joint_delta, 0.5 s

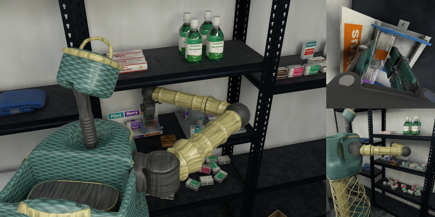R joints 87 38 91 108 -106 -77 141, 767 -48 61, 28 12 -95, -89 -33 -31, 38. Torso joints 736. Base. Camera -702 -350 1046, 85 12 -52, 13 -99 -3

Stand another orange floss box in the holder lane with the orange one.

R518498502498518491497501 B500500500
